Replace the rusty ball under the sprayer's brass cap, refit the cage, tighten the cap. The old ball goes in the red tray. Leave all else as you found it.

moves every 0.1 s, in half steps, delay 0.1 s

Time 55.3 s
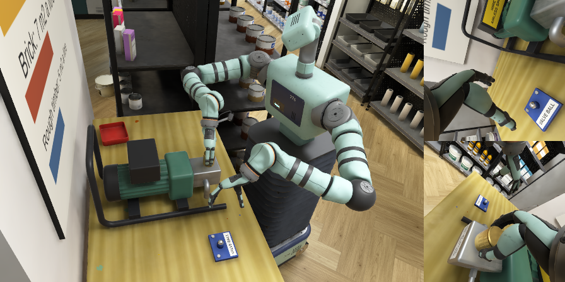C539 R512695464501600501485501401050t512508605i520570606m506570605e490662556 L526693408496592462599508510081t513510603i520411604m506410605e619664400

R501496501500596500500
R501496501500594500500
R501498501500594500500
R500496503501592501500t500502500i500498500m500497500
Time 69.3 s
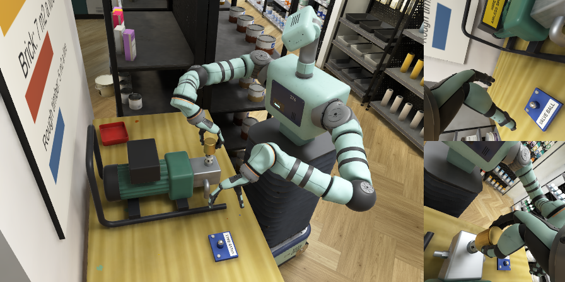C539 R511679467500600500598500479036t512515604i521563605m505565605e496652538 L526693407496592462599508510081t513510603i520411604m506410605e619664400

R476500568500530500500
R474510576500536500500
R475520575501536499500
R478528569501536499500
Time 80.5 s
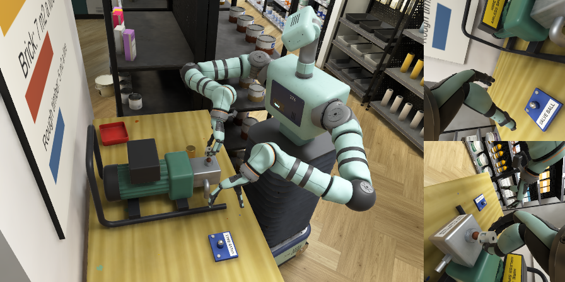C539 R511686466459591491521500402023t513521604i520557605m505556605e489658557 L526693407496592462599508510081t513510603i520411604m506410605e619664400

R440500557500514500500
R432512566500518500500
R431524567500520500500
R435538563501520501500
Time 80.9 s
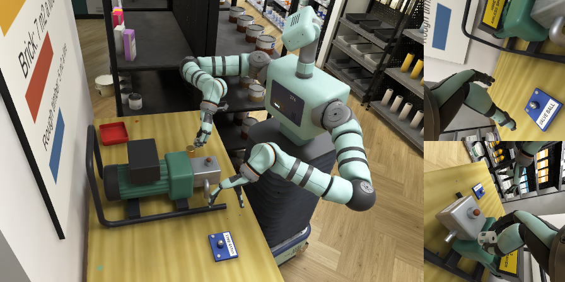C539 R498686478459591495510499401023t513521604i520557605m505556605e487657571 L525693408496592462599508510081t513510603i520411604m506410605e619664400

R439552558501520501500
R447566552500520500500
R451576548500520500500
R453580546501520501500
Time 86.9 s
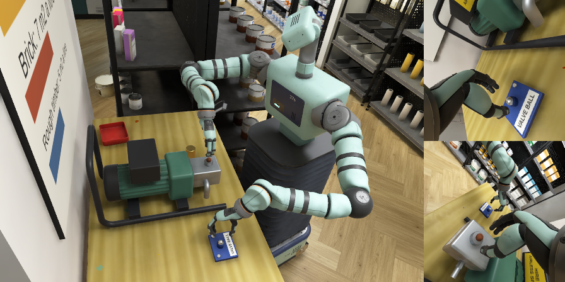C539 R510687467493600500520501402037t513514605i520564606m505564606e489658558 L525719400498598479600500494041t513489605i520436605m505435605e622675402

R503496500499500499500 Li500501500m501500500
Lm500499500
L501496501i500499500m500499500
hold
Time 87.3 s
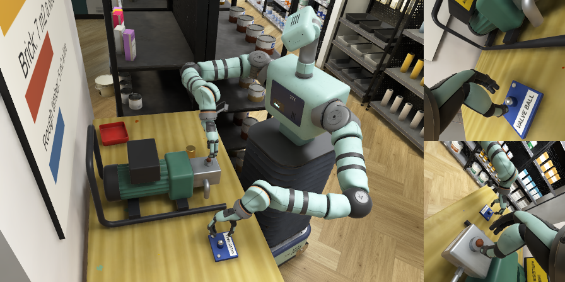C539 R512687465495600499522500402037t513514605i520564606m505564606e489658557 L524720400499598479600500494036t513486605i520437605m506436605e621675402

hold
L502494504
R500498506 L502492504
hold
hold
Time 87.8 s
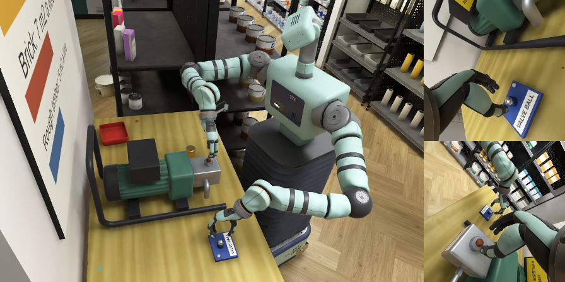C539 R512687465495600499522500402037t513514605i520564606m505564606e489658557 L525720400499598479600500494037t513486605i520437605m506436605e621675402

hold
R501506501t500501500i500499500 L501504501t500499500m500501500
R500514503t500502500i500498500m500498500 L501514499t500498500i500501500m500502500
R500524503t500504499i500497499m500497499 L500524497t500495500i500503500
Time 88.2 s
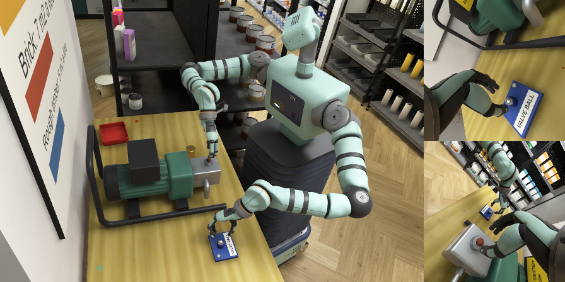C539 R512688465495600499522500402037t513515605i520564606m505564606e489658557 L525720400499598479600500494036t513485605i520437605m506436605e621675402

R499530504t500502500i500498500 L500530494t500498500i500502500m500502500
R499530504t500503500i500498500 L500530494t500496500i500502500m500502500
R499524501t499500500i500500501 L500524497t499500500i501500500m500501500
R500516503i500501500 L501516499i500499500
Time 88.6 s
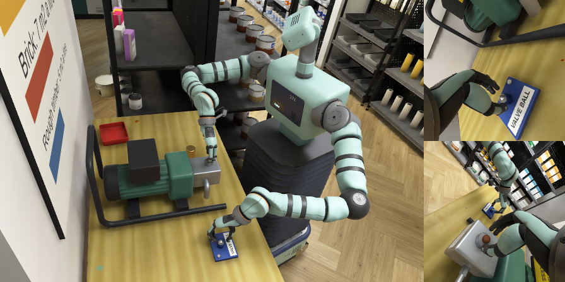C539 R512695465495600499522500402031t513518604i520561605m505561605e490663558 L524727399499598480600500494031t513482605i520439605m505439605e621678403

R500508503t500499500i500500499 L501508501i500499500
Ri500500499 L501502501t500501500
hold
hold
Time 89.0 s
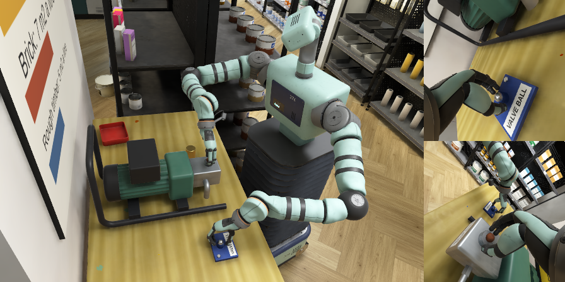C539 R511697465495600499522500402031t513517604i520561605m505561605e490664558 L524730398499598479600500494031t512482605i520438605m505439605e621680404

Rt500502500i500498500m500498500 Lt500496500i500503500m500503500
Rt500505500i500496500m500496500 Lt500494500i500505500m500505500
Rm500496500 Lt500494500i500505500m500505500
Rt500504500i500496500m500496500 Lt500495500i500506500m500505500
Rt500504500i500497500m500501500 Lt500495500i500506500m500505500
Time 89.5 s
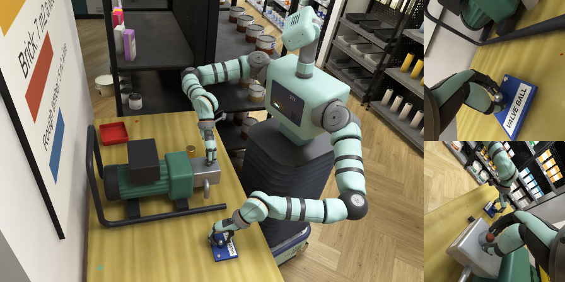C539 R511697465495600499522500402025t513521604i520558605m505558605e490664558 L524730398499598479600500494022t513478605i520442605m505443605e621680404

Rt500504500i500496500m500501500 Lt500495500i500506500m500505500
Ri500496500 Lt500499500i500501500m500505500
Rt500503500i500501500 Lt500498499i500502499m500501500
Rt500504500 Lt500494498i499505499m500502499
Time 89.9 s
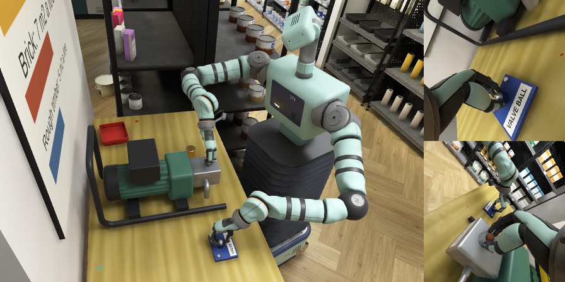C539 R511697465495600499522500402019t513525604i520555605m505559605e490664558 L524730398499598479600500494015t513475605i521446606m506448606e621680404

Lt501490497i499507498m500503498
Rt500501499i500498500m500499500
R501498501t500505498i499496499m500497499 Lm500504498
Rt500508497i499494499m500495499 Lt501491498m499505498
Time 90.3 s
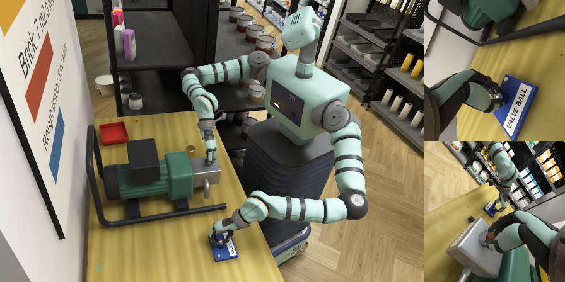C539 R511697465495600499522500402017t513528604i520556605m505559605e490664558 L524730398499598479600500494013t513473604i520447606m506448605e621680404

Rt500506498i499495499m500496499 Lt501490497
Rt500504499i500496499m500499500 Lt501489497i499507498m500506498
Rt501504499i500495499m500499499
Rt501506498m500498499 Lt501490497
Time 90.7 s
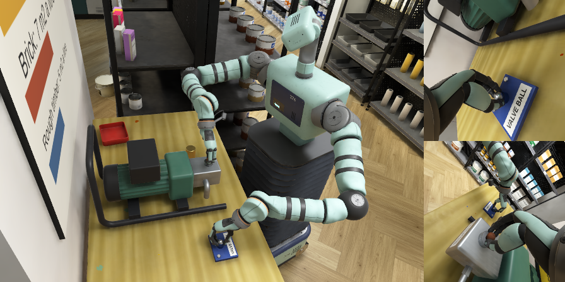C539 R511697465495600499522500402014t513529603i520555605m505556605e490664558 L524730398499598479600500494012t513472604i521447606m505448605e621680404

Rt501507498i499494499m500497499 Li498507498
hold
hold
R502492504
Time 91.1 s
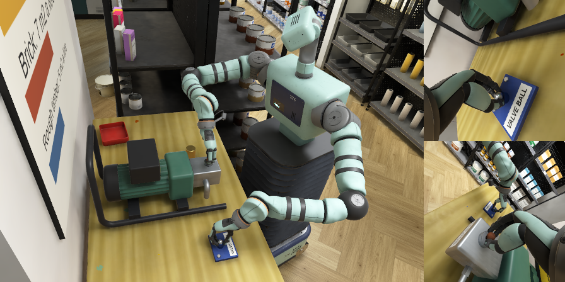C539 R511697465495600499522500402013t513529603i520555605m505555604e490664558 L524730398499598479600500494012t513472604i520447606m506448605e621680404

R502484504
R499472504
R495464506500502500500
R485464516499506501500t501508498i499494498
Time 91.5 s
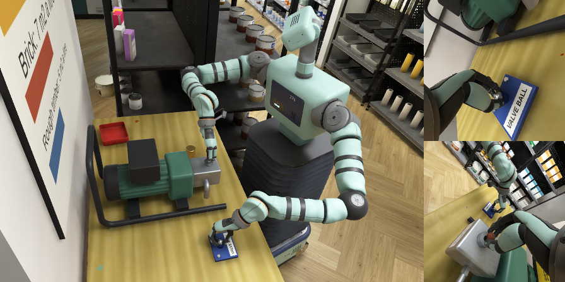C539 R511694465495600499522500402013t513529603i520554605m505555604e489663558 L524730398499598479600500494012t513472604i520447606m506448605e621680404

R470472530497512503500
R451488545496518504500
R435502557496524504500
R428510564496528504500e499514572
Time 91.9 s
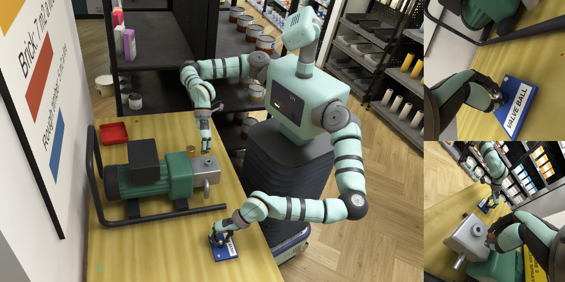C539 R504689471493600497513498401013t513529604i520554605m505555604e488659566 L524730398499598479600500494012t513472604i520447606m506448605e621680404

R425514564495530506500
R421518563495530506500 L503490503
R421518560496528507500 L502482504
R418520558496530507500 L500468506
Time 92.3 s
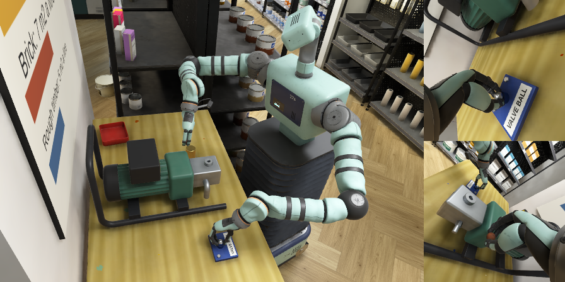C539 R487693485489599495491494401013t513529604i520554605m505555604e488662582 L524729398499598479600500494012t513472604i520447606m506448605e621679404

R416520556495530506500 L499456510500502500500
R416522556495530506500 L496444526501506501500
R418522555496530507500 L494436543503508500500
R416522554496530507500 L490434561504510498500
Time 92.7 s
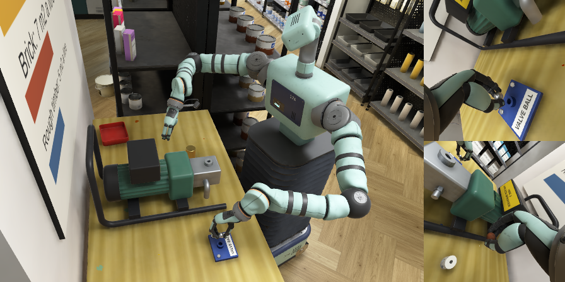C539 R470697495484599495472490405013t513529604i520554605m505555604e491663594 L524723400499598480600500493012t513473604i520448606m506449605e621675402

R416522554495530506500 L488434576504512498500
R418522555495528506500 L488432581504514498500
R418520555496528507500 L487432583506516500500
R416520554495530509500 L486432584507516498500
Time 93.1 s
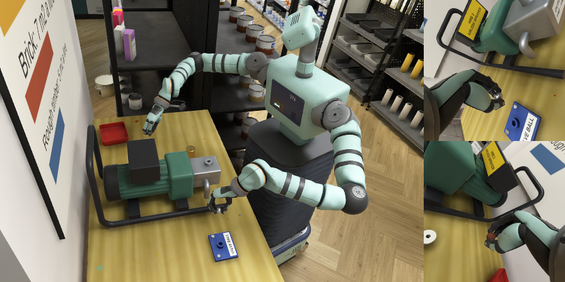C539 R451703507479598496451486414013t513529604i520554605m505555604e493665601 L521709414498598482599500484012t513473604i520448606m506449605e616669401

R418522552495530509500 L487434583506514497500
R418522552496530507500 L486442584504514498500
R418522552495530506500 L484452589506516500500
R418520552493530507500 L486466593506516500500i499506498m499506497
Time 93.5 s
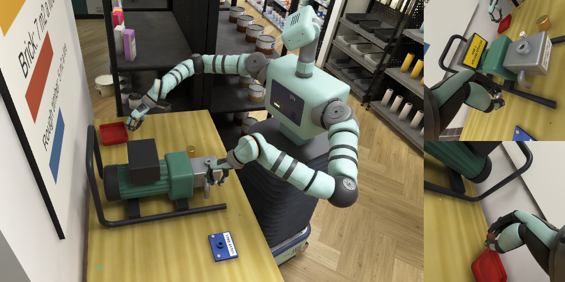C539 R429709521473596498432479429013t513529604i520554605m505555604e494669602 L517693435497599486596499472012t513473604i520448606m506449605e605663402

R419520551496530507500 L486482596506514500500
R426518546496528507500 L486494590506512500500
R438516538496524507500 L487500580506512500500
R457510526497516506500 L493500558504508498500
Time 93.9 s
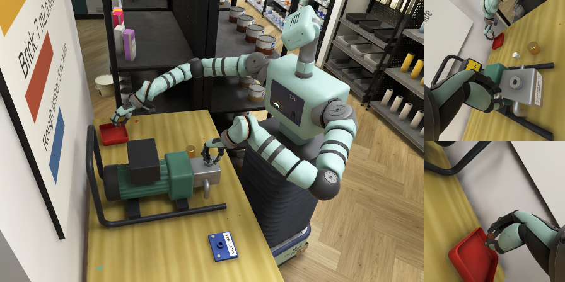C539 R410714532469595501420474447013t513529604i520554605m505555604e494673598 L513689456496599490592500462012t513473604i520448605m505449605e593662407

R474502514499510504500 L497500536503506500500
R490498505 L501498517
hold
hold
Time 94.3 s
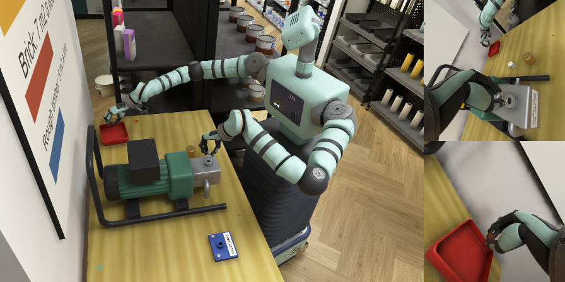C539 R403717537466594502416471454013t513529604i520554605m505555604e493674595 L511690465497600492590500457012t513473604i520448605m505449605e587663410

Rt502509497
hold
hold
R506494497 L504498498
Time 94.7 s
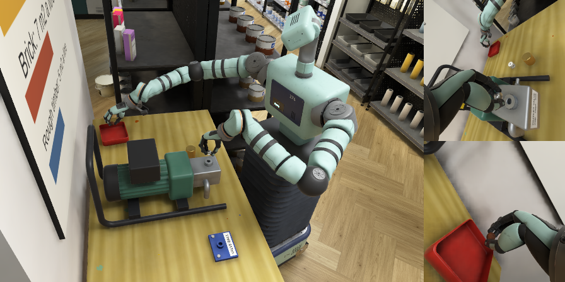C539 R403717537466594502416471454013t513529604i520554605m505555604e493674595 L511690465496600492590500457012t513473604i520448605m505449605e587663410

R507494495 L506498497
hold
hold
hold
R499504501 L501502499
